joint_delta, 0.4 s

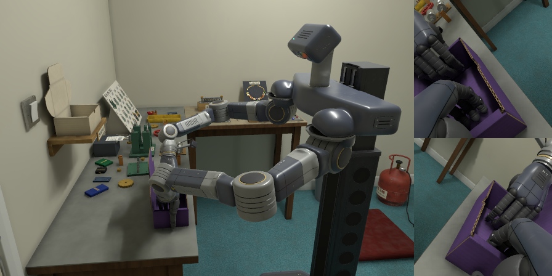R joints 37 79 -94 71 122 -62 -71, 524 -82 828, 1 13 -99, -3 99 12, 12, tips 15 36 122, 20 63 125, 4 64 124, -12 65 121, -27 65 110. L joints 31 85 -99 71 119 -61 -63, 523 75 819, 0 4 -100, 4 100 4, 48, tips 15 -17 124, 21 -81 125, 4 -77 125, -12 -76 121, -28 -78 109. Torso joints 488. Base. Camera 492 1000 1466, -8 -93 -36, -100 9 0

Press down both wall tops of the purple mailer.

R529505542512551475491537t500479503i501516501m500516501r500515501l500516500 L573476561505585470425502t500502500i500502500m500498500r500496500l500496500 T499 B500500500
